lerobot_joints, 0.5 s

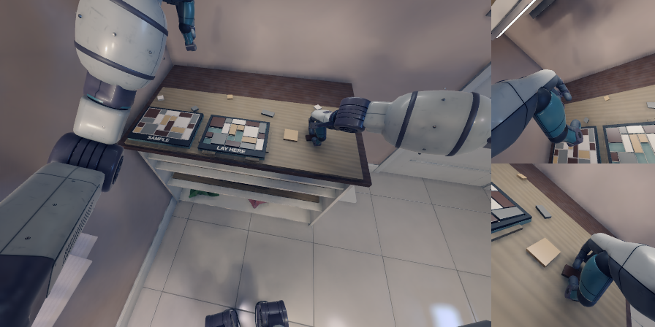R joints 96 71 -96 114 35 -53 73, 671 -371 17, -1 0 -100, 99 -13 -1, 9, tips 25 36 133, 27 77 135, 9 53 89. L joints 85 13 -32 95 23 -107 34, 837 48 336, 0 0 -100, -100 0 0, 33, tips 23 -22 138, 24 -95 140, 9 -54 93. Torso joints 451. Base. Camera 200 -11 615, 54 -9 -84, -16 -99 0
{"right_j1.pos": 95.9, "right_j2.pos": 70.6, "right_j3.pos": -96.5, "right_j4.pos": 113.8, "right_j5.pos": 35.3, "right_j6.pos": -53.1, "right_j7.pos": 73.0, "right_grip.pos": 8, "right_thumb_x.pos": 24.5, "right_thumb_y.pos": 35.8, "right_thumb_z.pos": 133.0, "right_index_x.pos": 26.9, "right_index_y.pos": 77.5, "right_index_z.pos": 134.9, "right_middle_x.pos": 9.0, "right_middle_y.pos": 53.0, "right_middle_z.pos": 88.9, "left_j1.pos": 85.2, "left_j2.pos": 12.6, "left_j3.pos": -31.7, "left_j4.pos": 95.3, "left_j5.pos": 22.8, "left_j6.pos": -107.2, "left_j7.pos": 33.8, "left_grip.pos": 27, "left_thumb_x.pos": 23.3, "left_thumb_y.pos": -21.5, "left_thumb_z.pos": 138.4, "left_index_x.pos": 23.9, "left_index_y.pos": -94.7, "left_index_z.pos": 139.7, "left_middle_x.pos": 8.6, "left_middle_y.pos": -54.3, "left_middle_z.pos": 92.9, "t1.pos": 451.0, "forward.pos": 0.0, "left.pos": 0.0, "turn_left.pos": 0.0}

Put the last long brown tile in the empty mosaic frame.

{"right_j1.pos": 100.0, "right_j2.pos": 70.2, "right_j3.pos": -96.9, "right_j4.pos": 115.6, "right_j5.pos": 40.7, "right_j6.pos": -51.9, "right_j7.pos": 64.5, "right_grip.pos": 0, "right_thumb_x.pos": 24.9, "right_thumb_y.pos": 43.1, "right_thumb_z.pos": 130.6, "right_index_x.pos": 27.4, "right_index_y.pos": 70.5, "right_index_z.pos": 132.9, "right_middle_x.pos": 9.0, "right_middle_y.pos": 53.4, "right_middle_z.pos": 81.8, "left_j1.pos": 85.1, "left_j2.pos": 12.6, "left_j3.pos": -31.6, "left_j4.pos": 95.2, "left_j5.pos": 22.8, "left_j6.pos": -107.1, "left_j7.pos": 33.8, "left_grip.pos": 28, "left_thumb_x.pos": 23.1, "left_thumb_y.pos": -21.6, "left_thumb_z.pos": 138.2, "left_index_x.pos": 24.0, "left_index_y.pos": -94.3, "left_index_z.pos": 139.7, "left_middle_x.pos": 8.6, "left_middle_y.pos": -54.3, "left_middle_z.pos": 93.0, "t1.pos": 451.7, "forward.pos": 0.0, "left.pos": 0.0, "turn_left.pos": 0.0}
